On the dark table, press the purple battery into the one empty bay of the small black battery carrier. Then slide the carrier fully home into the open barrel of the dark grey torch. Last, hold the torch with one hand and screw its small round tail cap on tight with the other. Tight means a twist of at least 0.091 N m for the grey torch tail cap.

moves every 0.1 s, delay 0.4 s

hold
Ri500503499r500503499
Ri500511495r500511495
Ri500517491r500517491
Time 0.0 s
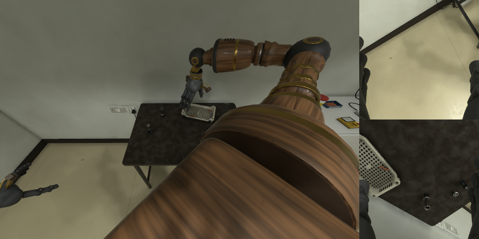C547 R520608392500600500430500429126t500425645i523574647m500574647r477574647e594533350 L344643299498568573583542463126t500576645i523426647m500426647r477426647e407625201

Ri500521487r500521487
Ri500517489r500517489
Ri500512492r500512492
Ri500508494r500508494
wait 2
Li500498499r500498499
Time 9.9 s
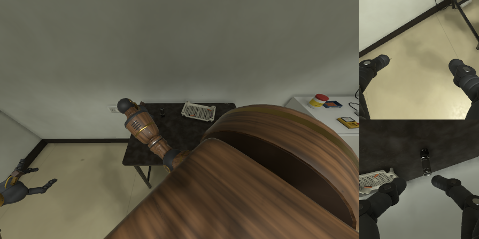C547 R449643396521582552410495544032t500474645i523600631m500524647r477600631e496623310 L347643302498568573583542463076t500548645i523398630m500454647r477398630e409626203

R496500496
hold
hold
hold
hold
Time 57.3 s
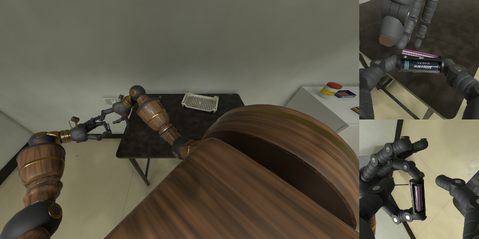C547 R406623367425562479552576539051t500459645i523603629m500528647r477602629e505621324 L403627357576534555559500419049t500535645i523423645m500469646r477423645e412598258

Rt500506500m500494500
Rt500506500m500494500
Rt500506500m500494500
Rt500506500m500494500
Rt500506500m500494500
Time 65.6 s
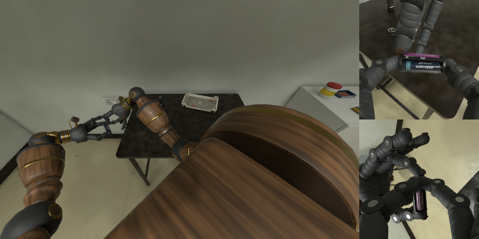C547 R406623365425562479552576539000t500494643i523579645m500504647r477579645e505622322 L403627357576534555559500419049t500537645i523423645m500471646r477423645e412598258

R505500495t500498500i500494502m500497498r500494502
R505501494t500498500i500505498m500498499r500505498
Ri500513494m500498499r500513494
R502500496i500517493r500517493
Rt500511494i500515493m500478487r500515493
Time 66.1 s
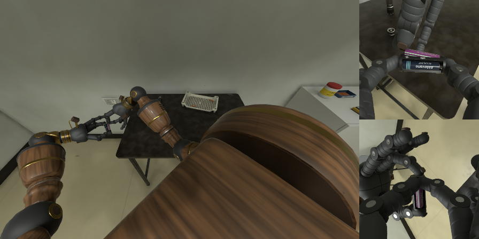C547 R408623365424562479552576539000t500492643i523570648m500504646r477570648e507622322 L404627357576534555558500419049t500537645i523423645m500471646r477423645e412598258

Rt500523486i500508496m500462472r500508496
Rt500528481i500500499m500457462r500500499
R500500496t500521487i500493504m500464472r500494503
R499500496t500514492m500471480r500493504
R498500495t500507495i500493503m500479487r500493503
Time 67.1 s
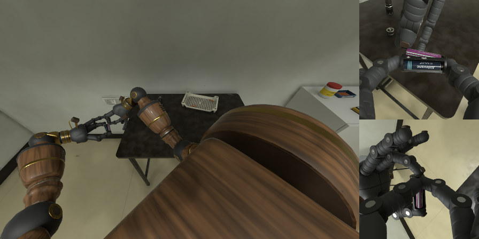C547 R408623364424562480552576539000t500494641i523578645m500505646r477579645e507623321 L404627356577534555558500419049t500539645i523423645m500472646r477423645e412598257

R499502496m500499500
R499503496t500499501m500498500
Rt500500499m500492496r500499500
Rt500513493i500496504m500474484r500496504
Rt500525486i500494505m500460469r500494505
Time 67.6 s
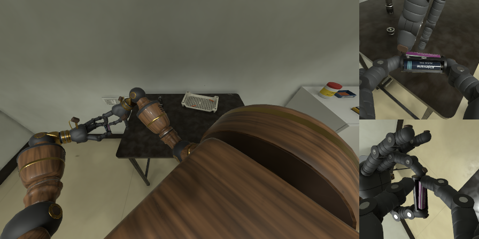C547 R407623364424562480552576539007t500485643i523601630m500509648r477602630e506623321 L403627356576534555558500419049t500539645i523423645m500472646r477423645e412598258

Rt500525486i500494505m500461468r500494505
Rt500517491i500494505m500471478r500494505 Lt500470492
Rt500522487i500494505m500464469r500494505 Lt500469492m500530489
R500500497i500493505r500493505
R499500498i500494504m500463469r500493505
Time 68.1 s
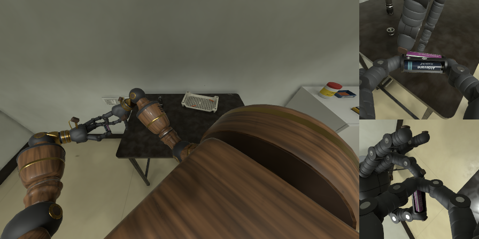C547 R406624364424562480552576539000t500490641i523598633m500501643r477598633e506623320 L403627356576534555558500419049t500539645i523423645m500472646r477423645e412598257

R499500499r500496503
R499500499t500522487i500496502r500497502
R499500499t500520489i500496502m500465473r500499500
R499499500t500518492m500468477r500501499
R498499500t500514494i500497501m500472482r500501499
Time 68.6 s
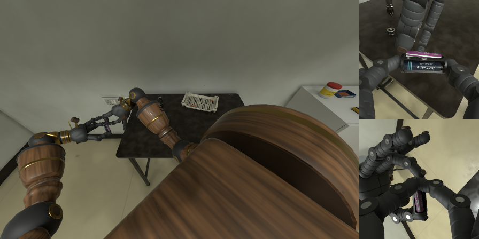C547 R406624364424562479552576539000t500491640i523589640m500501643r477589640e506623321 L403627356576534555558500419049t500539645i523423645m500472646r477423645e412598257

R498500501t500511496m500477486r500499500 Lt500471492m500530489
R499500501t500512495i500499500m500475485
R499499502t500514494i500501499m500474483 Lt500474493m500530490
R499499502t500515493i500502499m500473482r500498501
R499499502t500516492m500472481 Lm500532489
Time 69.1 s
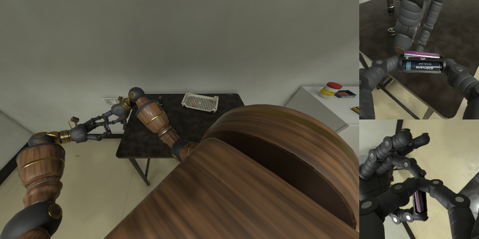C547 R405624365425562479552576539000t500490641i523584642m500501644r477588640e505622321 L403627357576534555559500419049t500537645i523423645m500470646r477423645e412598258

Rt500517492m500471480
R500499500t500518491i500499501m500470479r500498501
Ri500498501m500469478r500498501
Rt500519490m500468476 Lt500477494m500531490
Rt500520489i500498501m500467475
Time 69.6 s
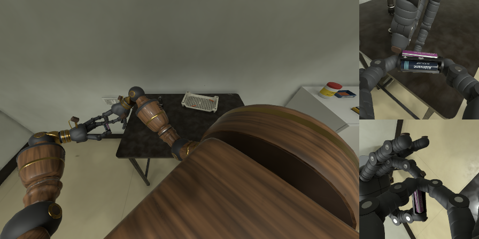C547 R405623366425562479552576539000t500489642i523585641m500501644r477585641e505621322 L403627357576534555559500419049t500535644i523423645m500469647r477423645e412598258

R500499501t500521489m500466474r500499501
R499499502t500521488i500499501m500466473r500498501
R499498503t500519490i500495502m500468476r500495503
R501498503t500513493i500493503m500476483r500493503
R502497503t500506496i500493503m500484490r500493503
R503497501t500500499i500493503m500494496r500493503
R505498499t500495501i500493503m500502500r500494502
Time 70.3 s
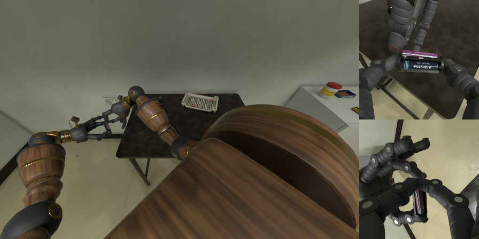C547 R405623367425562479552576539000t500490642i523582643m500501645r477582643e504621323 L403627357576534555559500419049t500535644i523423645m500469647r477423645e412598258

R506499496t500495501i500503499m500503501r500503499
R506499493i500510495r500510495
R506500491t500503499i500515493m500492496r500514493
R506500491t500517492m500475483r500511494
R505500493t500528484i500504498m500463468r500504498
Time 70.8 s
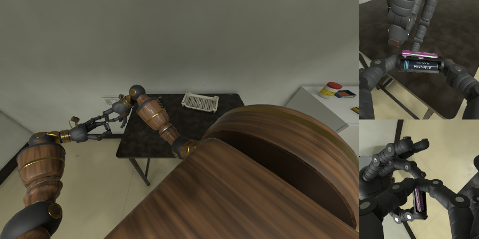C547 R407622367425562479552576539000t500487642i523572647m500502645r477573647e505621324 L403627357576534555559500419049t500535644i523423645m500469647r477423645e412598258

Rt500525485i500495503m500467472r500495503
R501500499t500518490i500493504m500475481r500493504
Rt500511494i500493504m500482488r500493504
Rt500505498i500493503m500491495r500493503
Rt500498500i500493503m500500499r500493503
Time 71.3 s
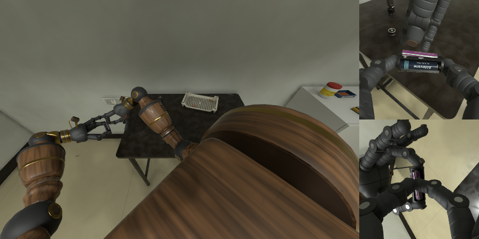C547 R409622363425562479552576539000t500488642i523586641m500499642r477586641e508623321 L403627357576534555559500419049t500535644i523423645m500469647r477423645e412598258

Rt500494502i500496501m500506503r500495502
Rt500495501i500503498r500503498
Ri500509495m500504502r500509496
Rt500512495i500512494m500483490r500513494
Rt500524487i500508496m500466474r500508496
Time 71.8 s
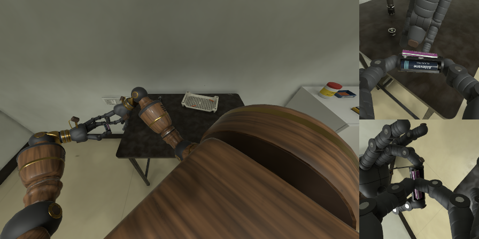C547 R409622363425562479552576539000t500486642i523575646m500501643r477575646e508624321 L403627357576534555559500419049t500535644i523423645m500469647r477423645e412598258

Rt500529484i500501500m500463468r500501499
R500501499496499504500t500522488i500493504m500471477r500494503
R499504498491497509500t500515492m500478484r500493504
R499505498491497509500t500509495i500493503m500486491r500493503
R499503498494498506500t500502499i500493503m500495497r500493503
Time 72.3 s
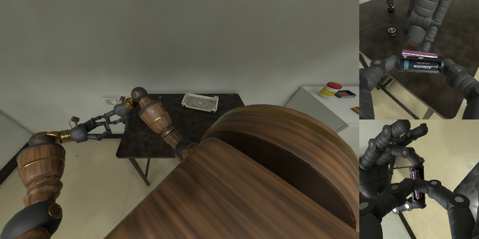C547 R409622363425562479552576539000t500487641i523585641m500498642r477586641e508624321 L403627357576534555559500419049t500535644i523423645m500469647r477423645e412598258

R498501498t500496501i500493503m500504502r500493503
R498501498t500494502i500498501m500507504r500497501
R498502497i500506497m500507503r500506497
R498502497t500501500i500512494m500500501r500512494
R497502497t500515494i500513494m500480488r500513494
